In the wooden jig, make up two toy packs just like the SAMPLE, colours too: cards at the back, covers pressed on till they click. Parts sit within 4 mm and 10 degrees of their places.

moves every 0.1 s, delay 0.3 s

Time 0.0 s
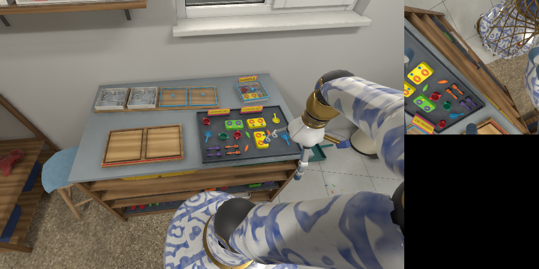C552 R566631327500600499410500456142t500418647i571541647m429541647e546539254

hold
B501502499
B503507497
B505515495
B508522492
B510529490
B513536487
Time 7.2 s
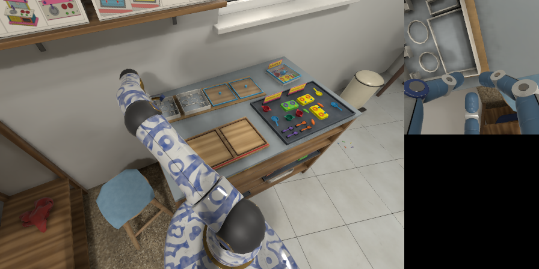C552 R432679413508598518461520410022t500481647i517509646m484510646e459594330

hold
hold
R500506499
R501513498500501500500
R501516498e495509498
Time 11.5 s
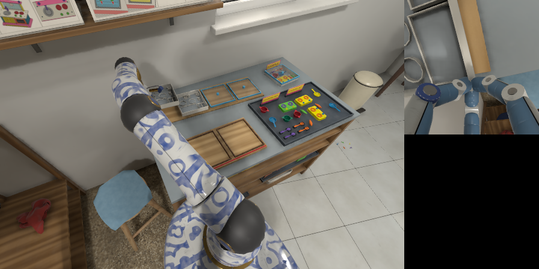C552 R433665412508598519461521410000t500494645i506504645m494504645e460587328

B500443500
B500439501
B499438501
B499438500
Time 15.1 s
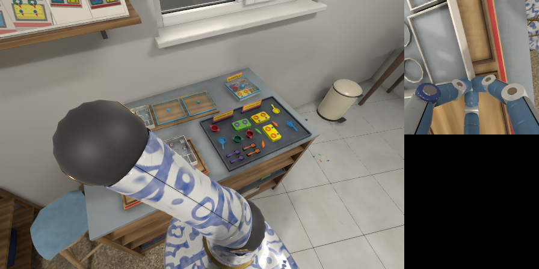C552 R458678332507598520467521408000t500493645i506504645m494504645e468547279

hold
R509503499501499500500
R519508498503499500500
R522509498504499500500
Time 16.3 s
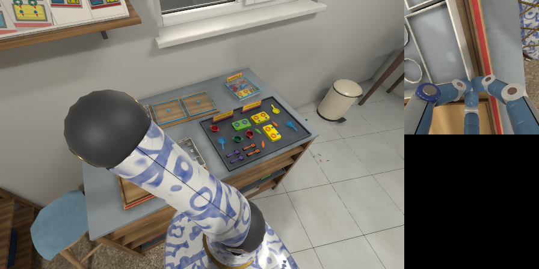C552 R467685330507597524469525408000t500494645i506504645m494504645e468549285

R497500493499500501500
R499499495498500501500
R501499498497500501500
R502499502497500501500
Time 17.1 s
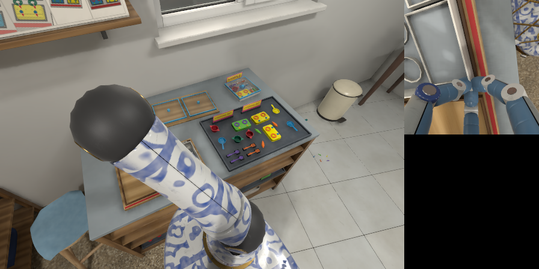C552 R466686328506598521468521408000t500493645i506503645m493503645e469548287

Rt500498499i501500499m499500499
Rt500498499i502500499m499500499
Rt500495499i505502499m497501499
Rt500494500i506503500m496502499
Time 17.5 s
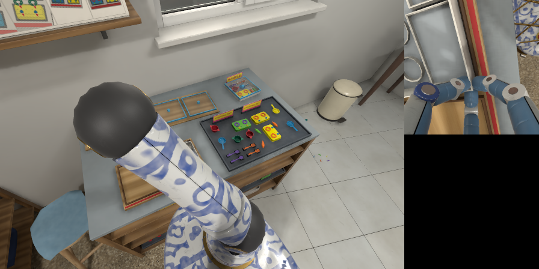C552 R466686328506598520468521407003t500491646i508505646m491505647e470548288

Rt500495501i504502501m496503500
Rt500498501i502501501m498502501
hold
hold
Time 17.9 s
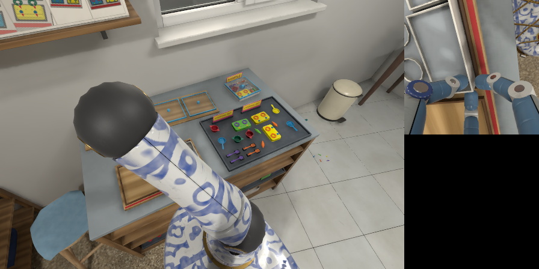C552 R466686328506598520468521407013t500485646i512507645m487507645e469548288

hold
R497488503t500497500i503502500m498501500
R492475507e508491476
R485470513501500500500
R477473522502501500500
R467483533503501500500
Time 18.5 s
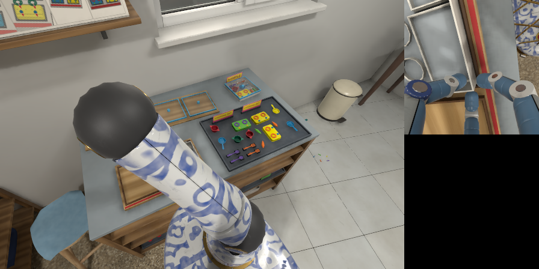C552 R466684329506598520468521407017t500483646i514508646m486508646e471547287

R459494541503502500500
R456499544503502500500e469525511
R456500544504501500500
R456500543504501501500
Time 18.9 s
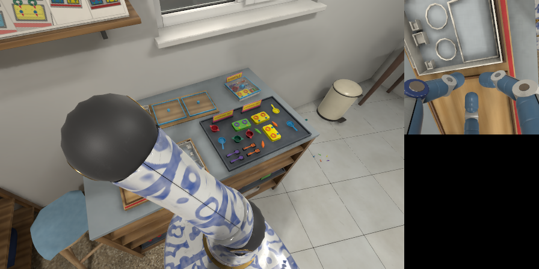C552 R456673338505597522467523408022t500481646i516510646m484509646e470546280

R455500543504502501500
R455500543504502501500e475533517
R455501543504501501500e477536519
R456501544504501502500e481538524
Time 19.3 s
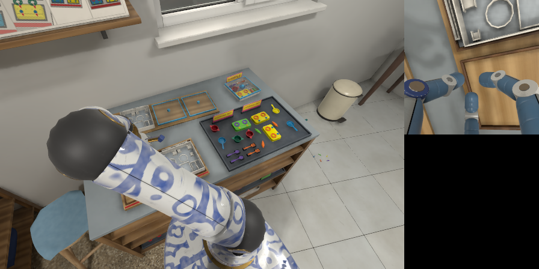C552 R437673357507596527465527410022t500481646i516510646m484509646e457558286

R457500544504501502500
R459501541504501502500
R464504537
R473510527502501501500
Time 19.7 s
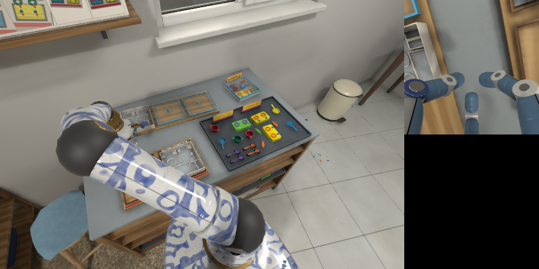C552 R418673376507595531463531413022t500481646i516510646m484509646e448573295

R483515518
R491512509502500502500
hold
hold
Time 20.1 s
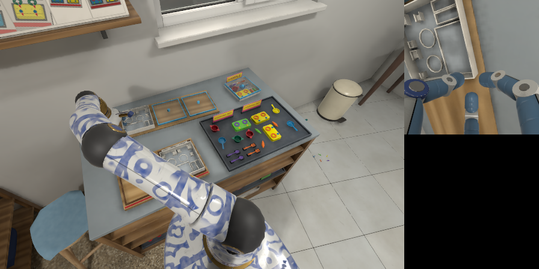C552 R403675390508594534462534414022t500481646i516510646m484509646e444591307

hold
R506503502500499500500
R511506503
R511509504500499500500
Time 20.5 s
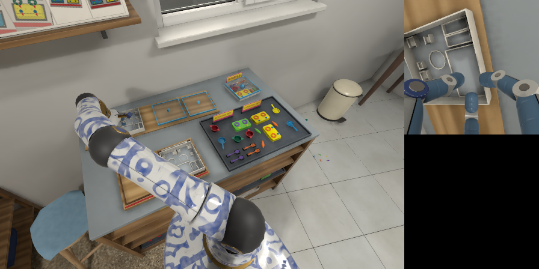C552 R400678393507593535461535415022t500481646i516510646m484509646e444595310

R508512503500498500500
R506514502
R503515500
R501515500e497510500
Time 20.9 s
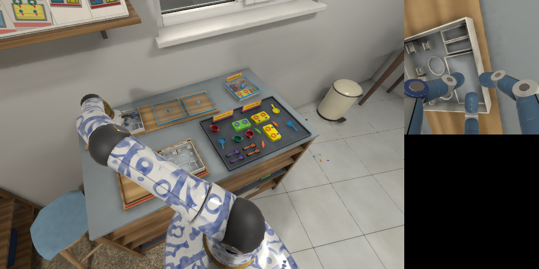C552 R403680394506593535462535414022t500481646i516510646m484509646e444594310

R500513500e497510500
R501508500e499505500
Re500500500
hold
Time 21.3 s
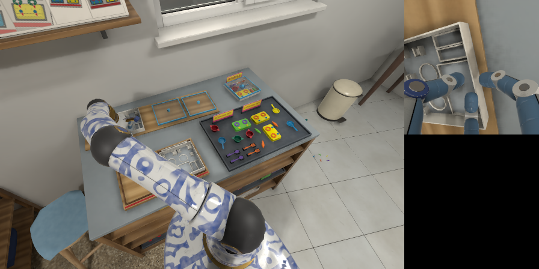C552 R405687394506593536463535414022t500481646i516510646m484509646e444596311

Rt500502500i498499500m502499500
Rt500504500i496498500m504498500
Rt500504500
Rt500504500i496498500m504498500
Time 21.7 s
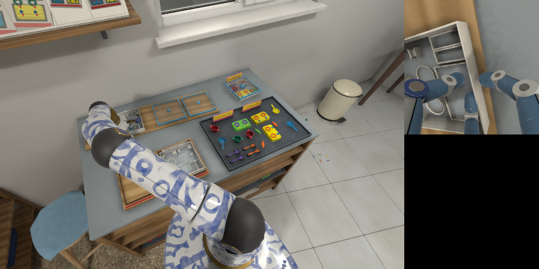C552 R405689395506593536463535414022t500481646i516510646m484509646e444598311

Rt500504500i496498500m504498500
Rt500504500i496498500m505498500
Rt500504500i496497500m505498500
Rt500504501i501500500m505497500
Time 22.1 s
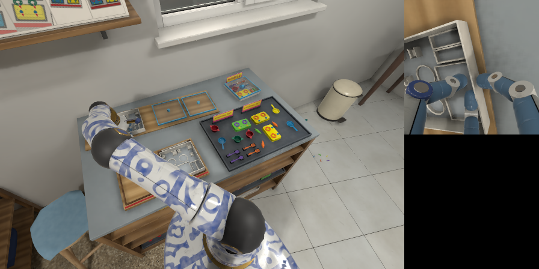C552 R405689394506593536463535414013t500486646i513508646m487507647e444598311

R500500500t500504500m506497499
Rt500505500m506498499
Rt500504498i492496497m507497496
Rt500506496i488494494m510495493
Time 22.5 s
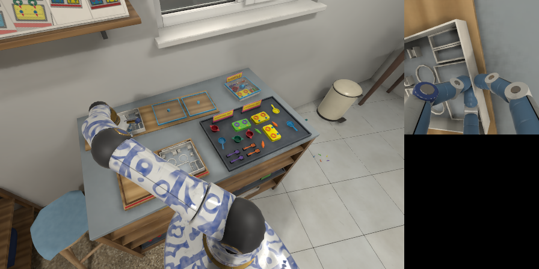C552 R405689394506593536463535414006t500491647i511506647m490504648e444598311

Rt500502498i493497497m505498496
Rt500512492i481490488m519490487
Rt500523483i469483474m531483472
R500498500t500529477i464479464m537479462
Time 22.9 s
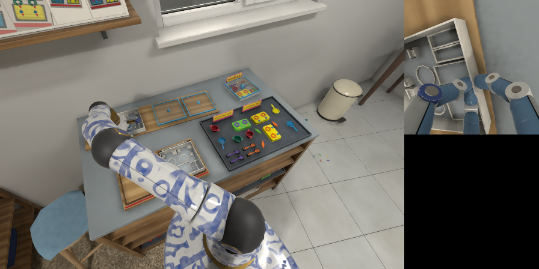C552 R405689394506593536463535414002t500493647i511506647m493503647e444598311

R500489500t500528478i465480465
R500479498i465480466m535480463
R501471491
R503469480500499500500
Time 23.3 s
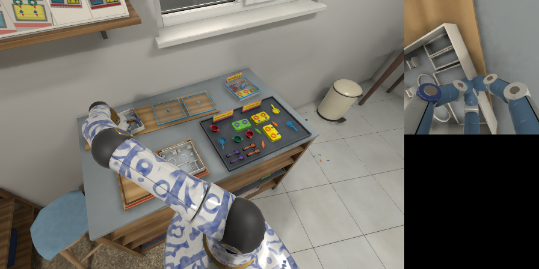C552 R405689394506593535463535414000t500495645i508504645m495503646e444598311

R505478463e499466466
R507490449e498468456
R508497442500499500500e499471453
R509499441
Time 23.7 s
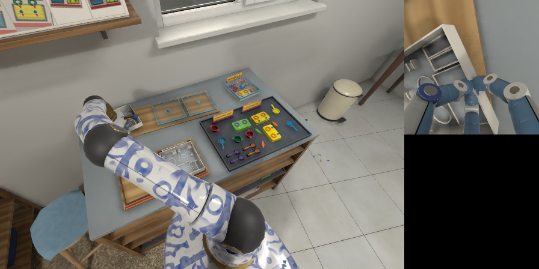C552 R406678390505593535464535414000t500495645i508504645m495503646e445588306

R509500442
R509500441499499499500
R509500441e508484457
R509500441
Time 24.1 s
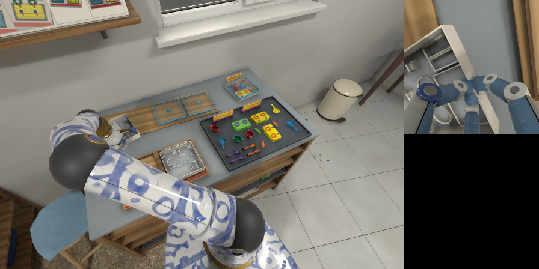C552 R409675367504593536465535413000t500495645i508504645m495503646e445574287

R509500442500500499500
R509500443500499499500
R508500447
R507501452e512496465
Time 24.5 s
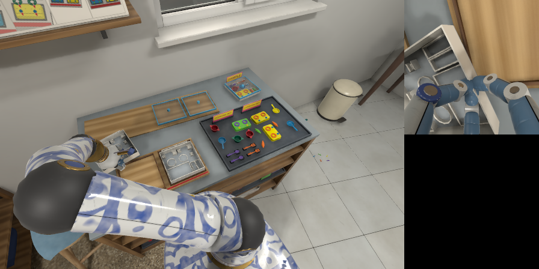C552 R413675342503594535466534412000t500495645i508504645m495503646e449566269

R506505462500500499500
R504508473
R502506486
hold
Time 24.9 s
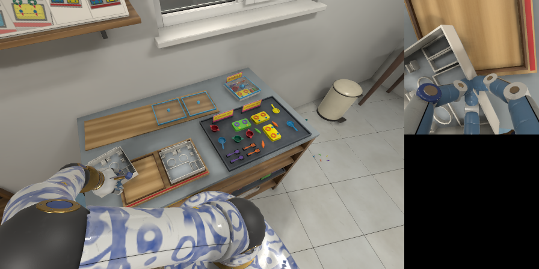C552 R416675322503593535467534412000t500495645i508504645m495503646e455562253

hold
hold
R507499504500502500500
R514499508499505500500
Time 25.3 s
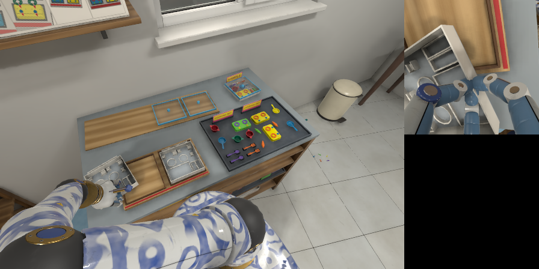C552 R418678312504593535467535412000t500495645i508504645m495503646e456563248

R522500513499510501500
R527500516499513501500
R527500516499512500500e500497509
R523500514499510500500e499498508
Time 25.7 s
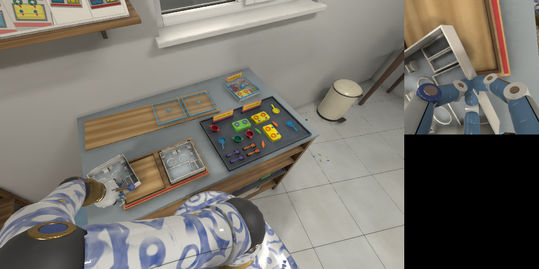C552 R421678314505594534464534413000t500495645i508504645m495503646e456562250

R513500508500506500500
R505500503
R501500500
hold
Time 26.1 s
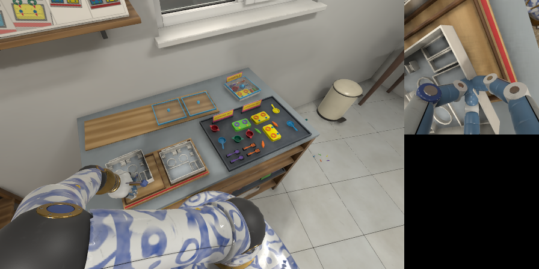C552 R432678320510594531449532420000t500495645i508504645m495503646e456560254

R501500499
R507504497501500500500
R513507495502501499500
R516508495
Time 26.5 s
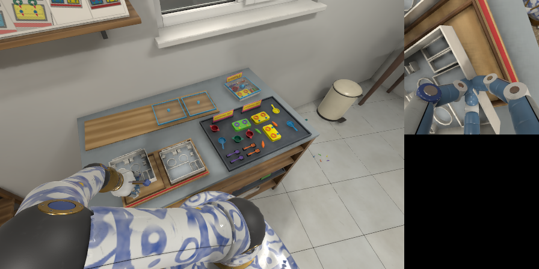C552 R433678321511594531448532421000t500495645i508504645m495503646e456560254

R515509495502501499500
R509509496
R503510497
R500508499
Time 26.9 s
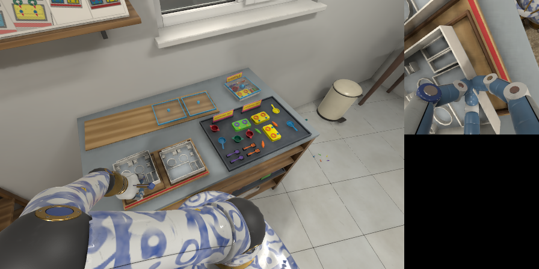C552 R437680320512594533448534422000t500495645i508504645m495503646e456561253

R499506499
R498503496
R497503493
R497502492499500500500
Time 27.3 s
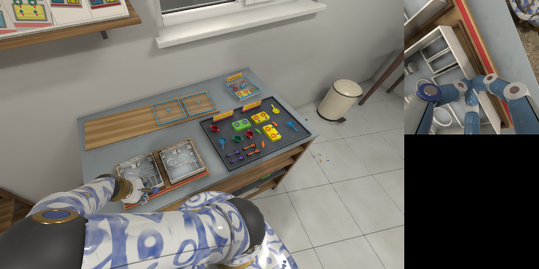C552 R440685318513593534447535423000t500495645i508504645m495503646e455563252

R497500492499500501500
R497500494498500502500
R498501497497500501500
R499501501497500501500
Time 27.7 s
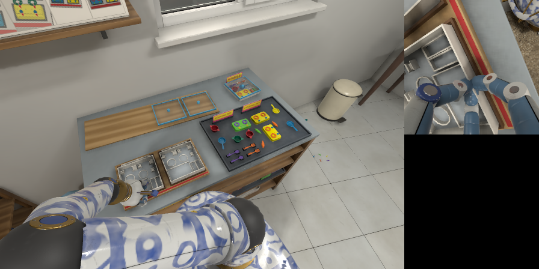C552 R439686316513593534447535423000t500495645i508503645m495503645e454563251

R500501503t500522485i472485477m528484475
Rt500508496i489494494m511494493
Rt500499500i500499500m499500500
R500501501t500499500i501500500
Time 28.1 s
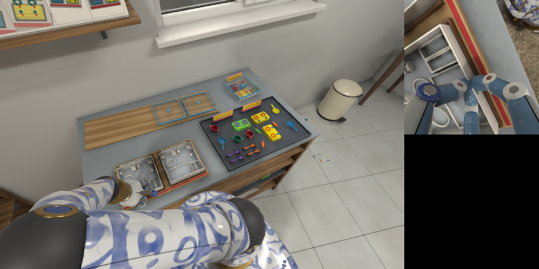C552 R439686316512595531446532422000t500495645i508503645m495502645e455562254

Rt500498499m499501499
Rt500498499i501501499m499501499
Rt500495500i503503500m495503500
Rt500493501i504504500m495503500
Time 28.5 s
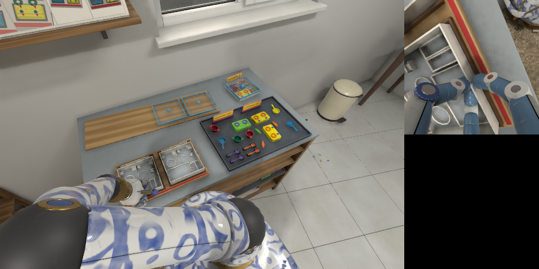C552 R439686316511595530446531422003t500492646i511504646m492503646e455561255

Ri505505501m496503501
Rt500497501i505505502m497502501
hold
Ri499500501
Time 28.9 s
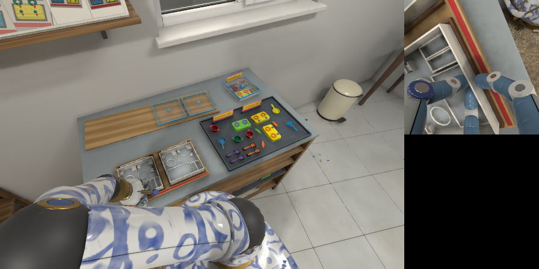C552 R439686316511595530446531422012t500486646i513506645m488506646e455561255

Ri497498500
hold
hold
R500486500t500497500i502501500m497502500
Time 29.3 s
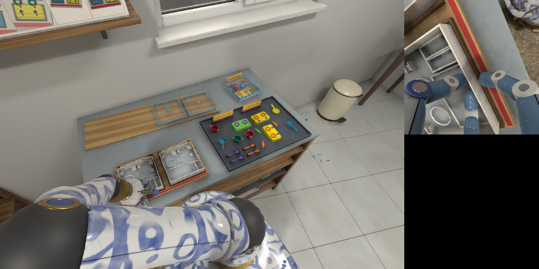C552 R439686316511595530446531422018t500484646i516510647m486507647e455561255

R503474502499502501500t500493500i506503500m493504500e516486493
R520475510499508503500m494504500e518481503
R537483520499515505500
R548491527498522506500i502501500
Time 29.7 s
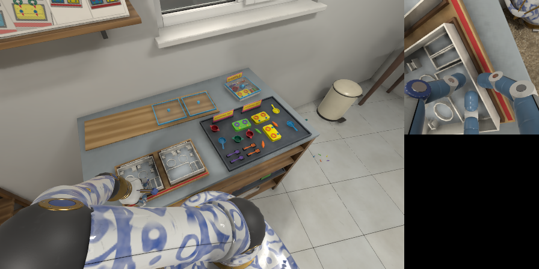C552 R439682316511595530446531422019t500482646i515509647m485508647e456560255

R553497531498526507500
R554499535498528508500
R554499536497530508500e518489551
R554500535497532507500e518494548
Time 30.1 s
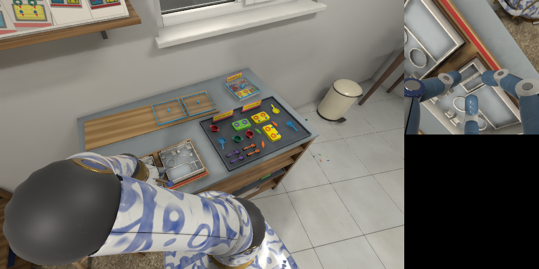C552 R455676325510596525426523437030t500477646i520511647m480512647e464551262

R554500533497533507500e519496546
R557499529496533506500e521498543
R560499523496532506500e521500539
R561500519496532505500
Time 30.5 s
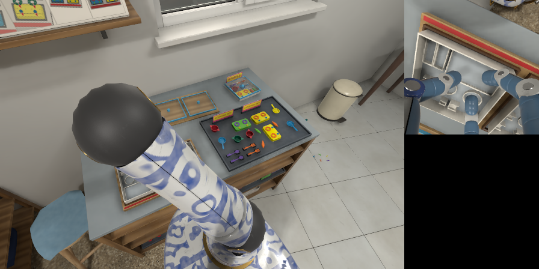C552 R479676339507598516403511477031t500477646i520511647m480512647e472545284

R562500518496531503500
R561500519496530502500
R560501520496529502500e511517539
R555506520496525502500e510522541
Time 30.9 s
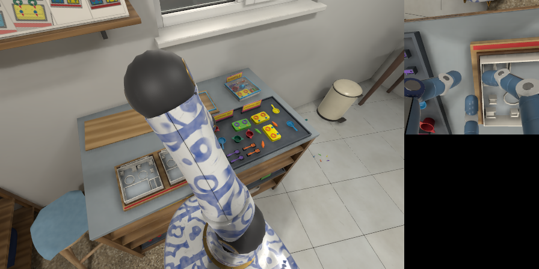C552 R501676347504600508402503519031t500477646i520511647m480512647e482545302

R546511519497521501500e511524540
R530519512498516500500e509523534
R514525505499511500500e506521526
R504518502500506500500e503513514
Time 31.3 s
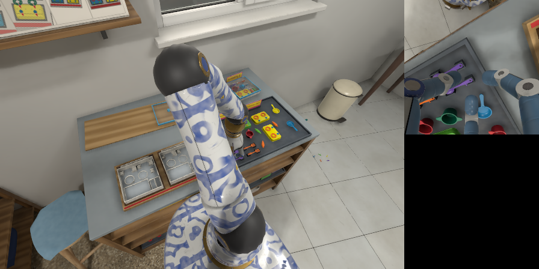C552 R528678356502600500420502560031t500477646i520511647m480512647e488552319

Re501504503
hold
hold
hold
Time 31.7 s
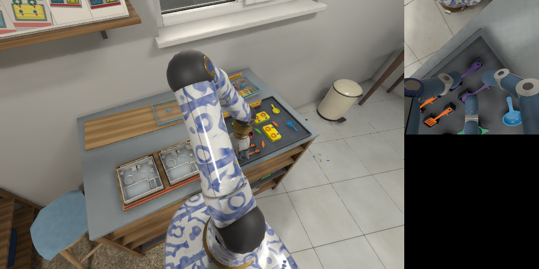C552 R534686359502600498430503571031t500477646i520511647m480512647e491561330

hold
R500507500
R499515500500499500500
R499517500
R499514499
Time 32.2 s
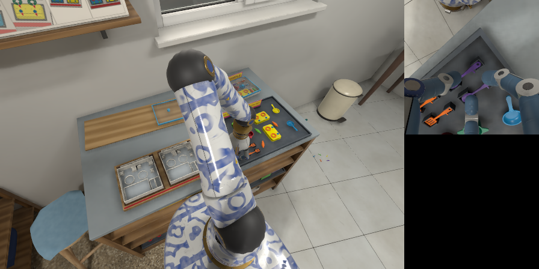C552 R534686359502600498430503571031t500477646i520511647m480512647e491561330

R500509500
R500504500m495504503
Rm494505503
Rm493506504
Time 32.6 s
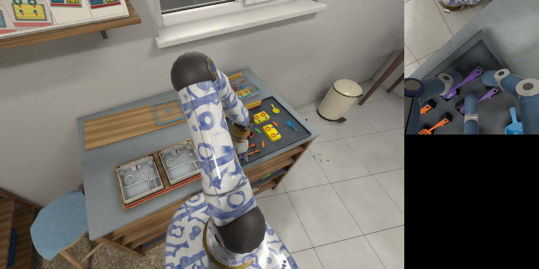C552 R534692359502600498429503571027t500477646i520512647m484509644e492564334

Rt500502500i499499500m497503503
R500500501t500504500i497498500m500501502
R500498501499501500500t500504500m501500502
Rt500504500i497497500m502500501
R500498500500501500500t500499500i497497500m503499501
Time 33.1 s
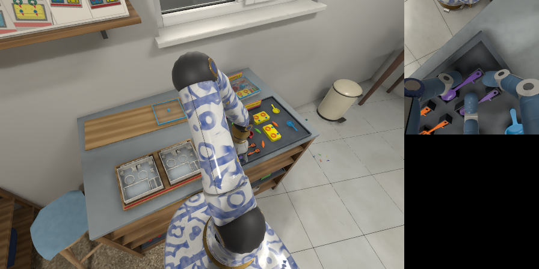C552 R534692359502600499429502571026t500477646i519512646m484508645e493564334

Ri497497500m504498500
R500499500500501500500i496497500m504498500
Ri496497500m504498500
R501500500500501500500i496497500m504498500
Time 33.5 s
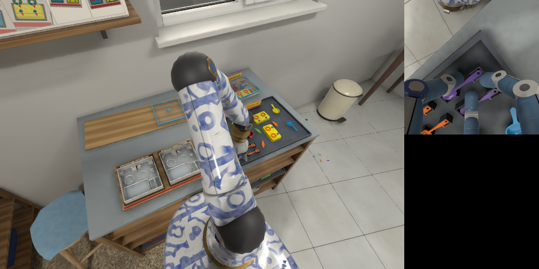C552 R534691358502600498430503572021t500480647i516510647m486508646e492563334

Ri495497500m504497500
R500500500500501500500i495496500m504497500
R500500500i495496499m504497500
R500500500500502500500i494495499
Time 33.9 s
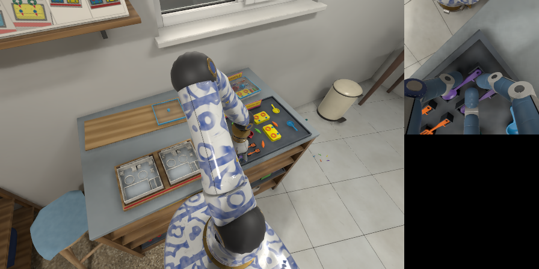C552 R534691359502600498431503572016t500478647i513508647m490506647e492563333

R501500501500505500500t500502499i497497498m502499499
R501500501500507500500i497497498m502500498
R501500501500509500500t500503500
R501500501500510500500t500502500
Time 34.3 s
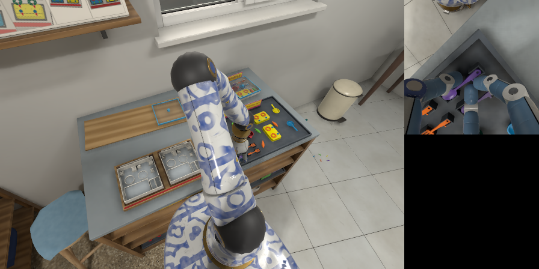C552 R534691359502600498432503573009t500478647i508506648m494503647e492564334

R502500501500511500500
R502500501500511500500
R502500501500511500500e494505502
R501500500500509500500
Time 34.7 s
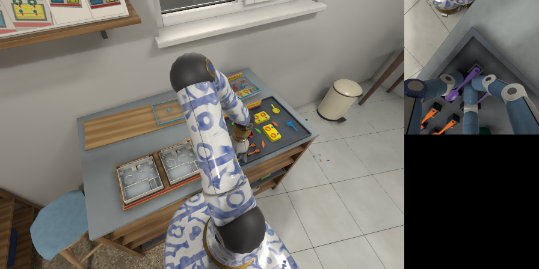C552 R534691359501600498443502582007t500480647i508504647m494502646e491564334

R501500499500505500500
hold
R501500498
R501500498
